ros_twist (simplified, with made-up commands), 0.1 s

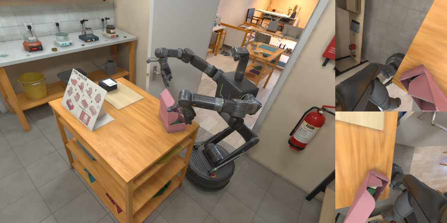R 546 -133 1121, -9 80 -59, -30 -59 -75, 64, tips 15 7 124, 24 86 125, 7 86 125, -10 40 66, -22 39 60. L 528 168 1055, -23 -76 -61, 33 -65 69, 64, tips 15 -8 124, 24 -86 125, 6 -86 125, -10 -40 66, -21 -39 60. Base. Camera 1031 1009 1807, -33 -73 -60, -94 33 11

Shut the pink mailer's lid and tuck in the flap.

right_twist: {linear: {x: 0.050, y: -0.020, z: -0.053}, angular: {x: 0.07, y: 0.21, z: -0.53}}
right_gripper: {position: 0.064}
right_thumb: {thumb_x: 0.000, thumb_y: 0.000, thumb_z: 0.000}
right_index: {index_x: 0.000, index_y: 0.000, index_z: 0.000}
right_middle: {middle_x: 0.000, middle_y: 0.000, middle_z: 0.000}
right_ring: {ring_x: 0.000, ring_y: 0.000, ring_z: 0.000}
right_little: {little_x: 0.000, little_y: 0.000, little_z: 0.000}
left_twist: {linear: {x: 0.067, y: -0.045, z: 0.036}, angular: {x: -0.25, y: -0.02, z: 0.74}}
left_gripper: {position: 0.064}
left_thumb: {thumb_x: 0.000, thumb_y: 0.000, thumb_z: 0.000}
left_index: {index_x: 0.000, index_y: 0.000, index_z: 0.000}
left_middle: {middle_x: 0.000, middle_y: 0.000, middle_z: 0.000}
left_ring: {ring_x: 0.000, ring_y: 0.000, ring_z: 0.000}
left_little: {little_x: 0.000, little_y: 0.000, little_z: 0.000}
cmd_vel: {linear: {x: 0.000, y: 0.000}, angular: {z: 0.00}}
